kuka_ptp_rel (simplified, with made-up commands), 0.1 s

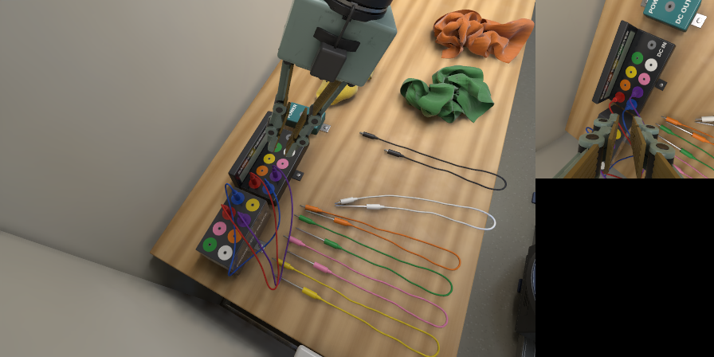R joints -13 49 84 -152 -29 61, 1001 295 194, 29 30 -91, -89 -27 -37, 20. Torso joints 183. Base. Camera 825 552 615, 34 -36 -87, -87 -47 -14

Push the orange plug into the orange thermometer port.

PTP_REL {A1 -1.22, A2 -1.42, A3 4.62, A4 1.24, A5 7.63, A6 -6.69}
